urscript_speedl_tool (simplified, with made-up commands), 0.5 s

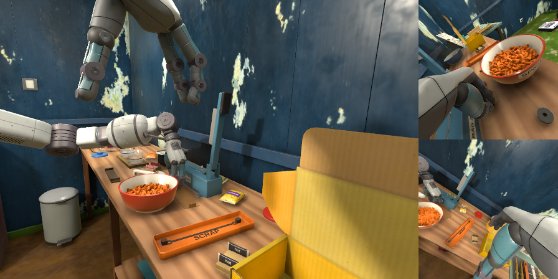R -92 -14 304, 0 100 0, 81 0 59, 119, tips 21 -14 152, 30 130 154, 6 130 155. L -131 321 786, 0 100 -1, -54 1 84, 0, tips 22 -49 153, 34 -66 154, 9 -68 154. Base. Camera 345, 0 18 98, 100 -2 0

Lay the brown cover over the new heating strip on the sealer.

right: speedl(in_tool([0.000, 0.000, 0.000, 0.00, 0.00, 0.00]), a=5)
right: rq_move(0)
right: set_thumb([0.000, 0.000, 0.000])
right: set_index([0.000, 0.000, 0.000])
right: set_middle([0.000, 0.000, 0.000])
left: speedl(in_tool([0.000, -0.003, -0.030, 0.00, 0.00, 0.00]), a=5)
left: rq_move(255)
left: set_thumb([0.000, 0.000, 0.000])
left: set_index([0.000, 0.000, 0.000])
left: set_middle([0.000, 0.000, 0.000])
set_base([0.000, 0.000, 0.000])
